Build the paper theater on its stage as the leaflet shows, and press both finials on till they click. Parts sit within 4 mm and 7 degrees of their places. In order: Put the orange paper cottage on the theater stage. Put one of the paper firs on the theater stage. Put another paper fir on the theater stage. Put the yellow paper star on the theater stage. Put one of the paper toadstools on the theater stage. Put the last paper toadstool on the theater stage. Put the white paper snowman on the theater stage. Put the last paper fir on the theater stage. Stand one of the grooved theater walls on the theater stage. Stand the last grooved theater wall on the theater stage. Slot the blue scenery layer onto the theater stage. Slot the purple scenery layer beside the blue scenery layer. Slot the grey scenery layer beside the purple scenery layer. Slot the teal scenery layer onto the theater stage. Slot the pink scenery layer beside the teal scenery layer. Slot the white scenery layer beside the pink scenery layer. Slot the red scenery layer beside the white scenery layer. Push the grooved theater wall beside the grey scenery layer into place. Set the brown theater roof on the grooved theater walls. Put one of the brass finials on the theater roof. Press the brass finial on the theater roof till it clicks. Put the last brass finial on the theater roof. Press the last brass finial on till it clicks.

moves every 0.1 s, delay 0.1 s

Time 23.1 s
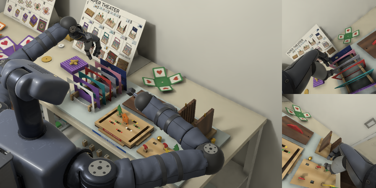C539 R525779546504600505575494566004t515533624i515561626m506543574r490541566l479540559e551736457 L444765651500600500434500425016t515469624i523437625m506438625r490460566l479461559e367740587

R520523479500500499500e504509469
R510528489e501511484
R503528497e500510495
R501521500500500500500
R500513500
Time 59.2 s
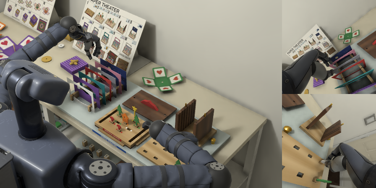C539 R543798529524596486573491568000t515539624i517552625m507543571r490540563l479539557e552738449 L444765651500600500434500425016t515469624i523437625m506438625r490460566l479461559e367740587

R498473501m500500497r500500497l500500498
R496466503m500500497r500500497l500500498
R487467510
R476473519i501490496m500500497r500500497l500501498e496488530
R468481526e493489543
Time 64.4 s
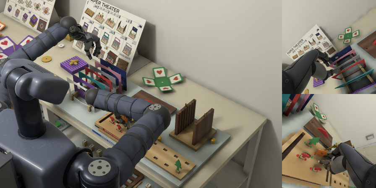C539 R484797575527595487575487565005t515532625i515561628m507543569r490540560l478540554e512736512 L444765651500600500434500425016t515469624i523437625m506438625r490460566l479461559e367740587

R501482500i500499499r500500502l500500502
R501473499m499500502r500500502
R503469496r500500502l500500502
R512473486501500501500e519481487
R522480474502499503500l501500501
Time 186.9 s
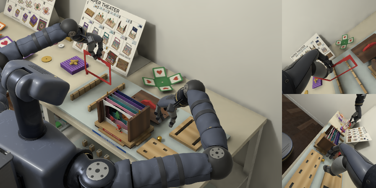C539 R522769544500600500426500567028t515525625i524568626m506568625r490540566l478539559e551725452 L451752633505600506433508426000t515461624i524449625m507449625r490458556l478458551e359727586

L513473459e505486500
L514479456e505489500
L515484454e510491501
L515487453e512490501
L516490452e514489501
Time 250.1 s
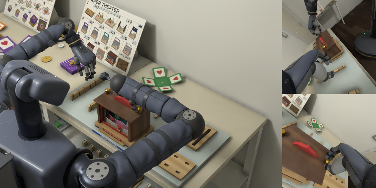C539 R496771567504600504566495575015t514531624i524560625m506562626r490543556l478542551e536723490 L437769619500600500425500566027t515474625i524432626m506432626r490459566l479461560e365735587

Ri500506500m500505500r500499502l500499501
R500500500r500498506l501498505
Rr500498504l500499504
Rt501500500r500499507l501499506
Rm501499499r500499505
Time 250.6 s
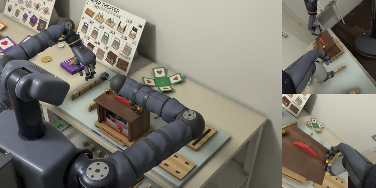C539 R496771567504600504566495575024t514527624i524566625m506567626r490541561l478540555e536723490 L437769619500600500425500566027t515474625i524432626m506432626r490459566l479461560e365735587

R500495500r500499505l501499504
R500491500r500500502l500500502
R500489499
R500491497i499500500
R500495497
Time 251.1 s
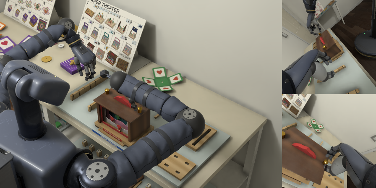C539 R496767567504600504566495575024t515527624i524566625m507566625r490540566l478539559e536721489 L437769619500600500425500566027t515474625i524432626m506432626r490459566l479461560e365735587

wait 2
Rt500502500i500498500m500498500
Rt500504500i500496500m500496500
Ri500496500
Rt500504500i500496500m500496500
Rt500503500i500496500m500496500
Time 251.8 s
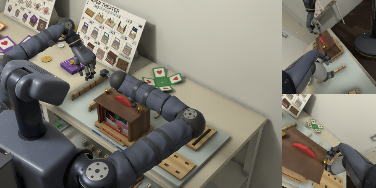C539 R496767567504600504566495575017t515530624i523563625m507563625r490540566l478539559e536721489 L437769619500600500425500566027t515474625i524432626m506432626r490459566l479461560e365735587

Rt500503500i500496500m500496500
Rt500503500i500496500m500496500
Rt500503500i500495500m500496500
Rt500504500i500495500m500496500
Ri500495500m500496500
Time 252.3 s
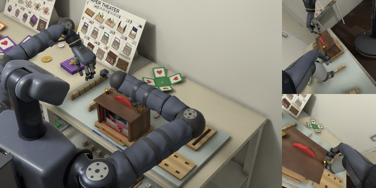C539 R496767567504600504566495575007t515535624i523557625m507557625r490540566l478539559e536721489 L437769619500600500425500566027t515474625i524432626m506432626r490459566l479461560e365735587

Rt500504500i500495500m500496500
Rt499504500m500496500
Rt499504500
Rt500503500m499500500
Rt501505498i499497499m499497499
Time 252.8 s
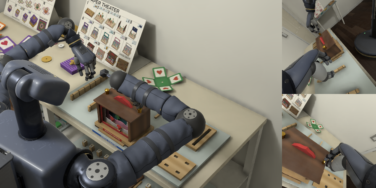C539 R496767567504600504566495575000t515540624i524551626m507551625r490540566l478539559e536721489 L437769619500600500425500566027t515474625i524432626m506432626r490459566l479461560e365735587

Rt501512495i498493497m499493497r500500497l501500498
Rt502514494i498492496m500492496
Rt501505499i500497499m500498499r500500497l501501497
R500502500t500502500i500499500m500499500r500500497l501500497
R500504500l500500498
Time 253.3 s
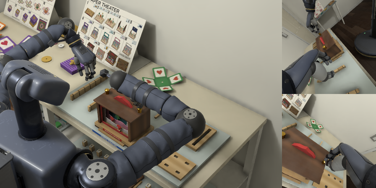C539 R496767567504600504566495575000t515542624i524550626m506550625r490541562l479540556e536721489 L437769619500600500425500566027t515474625i524432626m506432626r490459566l479461560e365735587

R500506500i499498499r500501498l500500498
R500506500t500503499l500501499
R500508499t501508497i499496498m500497498
R500510499t500507498i499494499m500498499l500500501
R500512499r500500501
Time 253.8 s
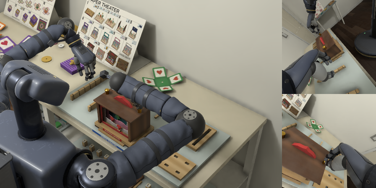C539 R496768567504600505566494575000t516542624i524550625m506548624r490541560l479540555e536722489 L437769619500600500425500566027t515474625i524432626m506432626r490459566l479461560e365735587

R500514499t500506498
R500516499498499501500
R500517499
R501501501500501500500
hold
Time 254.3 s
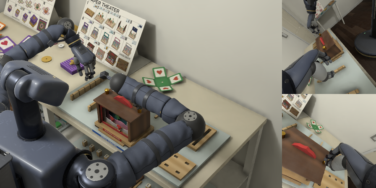C539 R496768567504600506567493574000t516542624i525550625m506548624r490541561l478540555e537723489 L437769619500600500425500566027t515474625i524432626m506432626r490459566l479461560e365735587

hold
hold
hold
hold
R501498501
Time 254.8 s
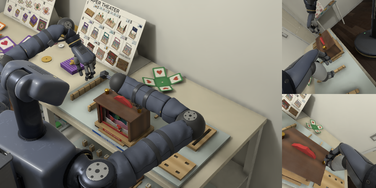C539 R496768567504600506567493574000t515541624i524549625m506548624r490541561l478540555e536723489 L437769619500600500425500566027t515474625i524432626m506432626r490459566l479461560e365735587

R501494500
R502487500
R503480498i498498499
R507474495499499500500t500501499i500503500m500504500r500500501l501500501
R512473492t500489500i501512501m500513501r500500502l500500502
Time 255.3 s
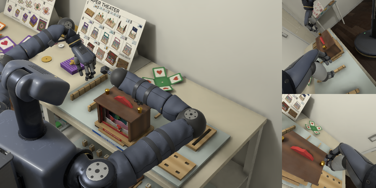C539 R498762567504600506567493574000t515542624i524550625m506549625r490541561l478540555e537721488 L437769619500600500425500566027t515474625i524432626m506432626r490459566l479461560e365735587

R518475489499500501500t500481501i501519501m500516501e508486483
R522480486t500482501i500515501m500518501r500500502l500500502
R525485484499500501500i499511499r500500502
R527491483498500501500i499505499
R528495482498500501500r500499501l500500501
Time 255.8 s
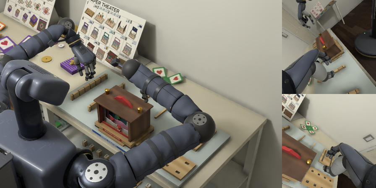C539 R509751560503600504566496575032t515523625i524569625m506571626r490541564l478540558e542715479 L437769619500600500425500566027t515474625i524432626m506432626r490459566l479461560e365735587

R528497482498500501500r500499501
R528501483498500501500
R527504483r500500501l501499501e509503474
R523509485499499501500
R518512488
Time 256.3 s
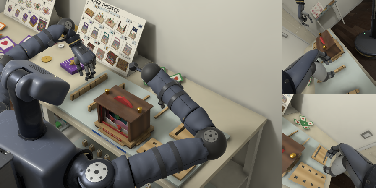C539 R524751550501600501566499575034t515522625i524571625m506571626r490540566l479539560e548717464 L437769619500600500425500566027t515474625i524432626m506432626r490459566l479461560e365735587

R512514492499500500500
R506514496
R502510499
R501506500
R500503499
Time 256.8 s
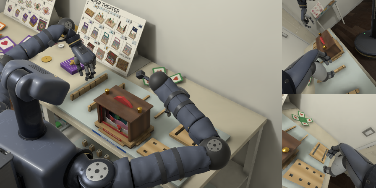C539 R528757547500600500566500575034t515522625i524571625m506571626r490540566l479539560e550721458 L437769619500600500425500566027t515474625i524432626m506432626r490459566l479461560e365735587

hold
R500500500
hold
hold
hold
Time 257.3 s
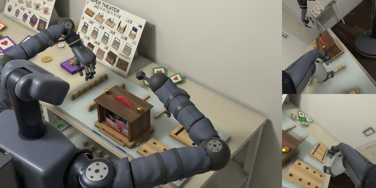C539 R528758547500600500566500575034t515522625i524571625m506571626r490540566l479539560e550722458 L437769619500600500425500566027t515474625i524432626m506432626r490459566l479461560e365735587

hold
hold
hold
hold
hold
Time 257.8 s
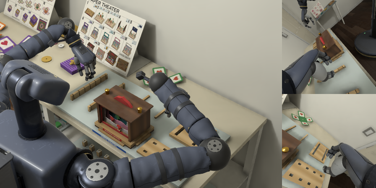C539 R528758547500600500566500575034t515522625i524571625m506571626r490540566l479539560e550722458 L437769619500600500425500566027t515474625i524432626m506432626r490459566l479461560e365735587

done
